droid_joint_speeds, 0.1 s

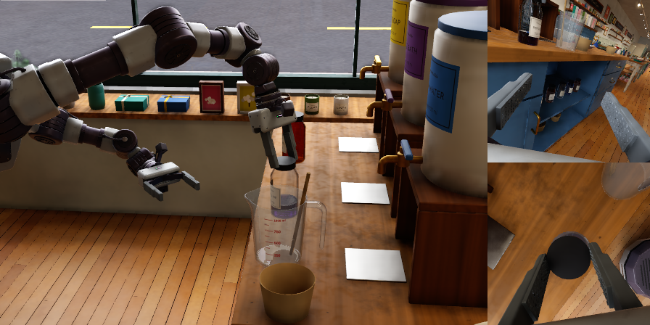R joints 112 17 -146 52 -72 29 26, 647 -388 137, 3 -34 -94, -100 -7 -1, 53. L joints 47 18 -67 60 -38 47 -153, 521 -103 -2, -8 -100 0, -100 8 0, 100. Torso joints 729. Camera -244 -1384 719, 56 73 -40, 79 -62 -2

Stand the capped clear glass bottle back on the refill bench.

[0.00, 0.00, 0.00, 0.00, 0.00, 0.00, 0.00, 0.25, 0.00, 0.00, 0.00, 0.00, 0.00, 0.00, 0.00, 0.03, 0.000]
